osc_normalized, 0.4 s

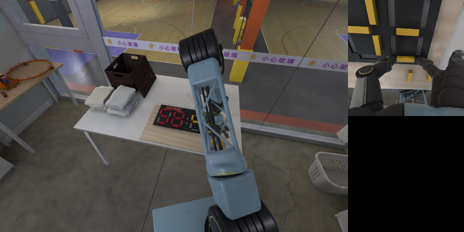R 650 -197 45, 0 0 -100, -42 -91 0, 52, tips 0 -39 176, 30 117 163, 0 36 178, -30 114 165. Camera 18 188 928, 67 -13 -73, -19 -98 0

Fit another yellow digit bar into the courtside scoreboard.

[-0.006, 0.001, 0.027, 0.000, 0.000, 0.000, 0.25, 0.000, -0.007, 0.000, 0.000, 0.019, -0.016, 0.000, 0.008, 0.000, 0.000, 0.030, -0.026]
